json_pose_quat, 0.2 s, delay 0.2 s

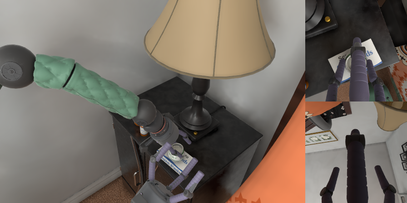R 545 -201 337, 77 0 64, 26 92 -30, 92. L 707 -26 79, 50 -20 -84, 5 -96 26, 53. Camera 289 -410 792, 46 59 -66, 79 -61 -1
{"right": {"position": [0.545, -0.201, 0.337], "rotation": [0.888, -0.085, 0.414, -0.184], "gripper": 0.092}, "left": {"position": [0.707, -0.026, 0.079], "rotation": [0.120, 0.958, 0.059, 0.253], "gripper": 0.053}}

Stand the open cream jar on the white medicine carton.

{"left": {"rotation": [0.119, 0.959, 0.059, 0.252], "gripper": 0.086}}
